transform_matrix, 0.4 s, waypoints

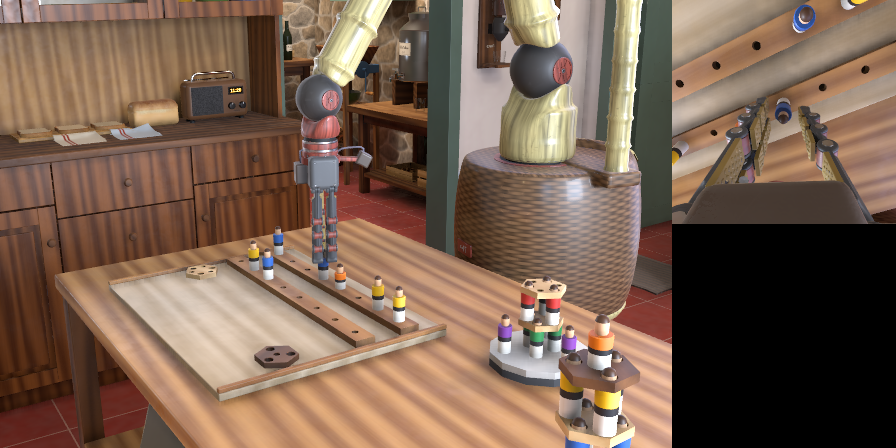R 564 129 83, 0 0 -100, -14 -99 0, 34. Base. Camera 981 1478 537, -30 -91 -28, -95 32 -2
matrix: 0.990 -0.142 0.001 0.564 -0.142 -0.990 0.001 0.129 0.000 -0.001 -1.000 0.083; gripper: 0.034
base: 0.000 0.000 0.000

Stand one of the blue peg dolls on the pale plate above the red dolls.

matrix: 0.990 -0.142 0.003 0.563 -0.142 -0.990 0.002 0.129 0.003 -0.002 -1.000 0.067; gripper: 0.000
base: 0.001 0.000 0.000
